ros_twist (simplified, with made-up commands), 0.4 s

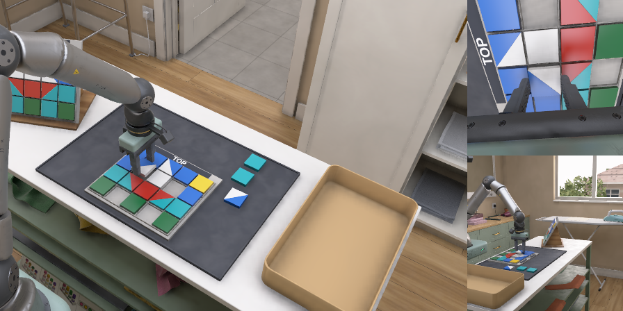R 519 50 910, 0 0 -100, -100 0 0, 45. Base. Camera -135 -557 1818, 63 33 -70, 53 -85 7

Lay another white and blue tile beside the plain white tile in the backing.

twist: {linear: {x: 0.001, y: 0.002, z: -0.005}, angular: {x: 0.00, y: -0.01, z: -0.02}}
gripper: {position: 0.039}
cmd_vel: {linear: {x: 0.000, y: 0.000}, angular: {z: 0.000}}
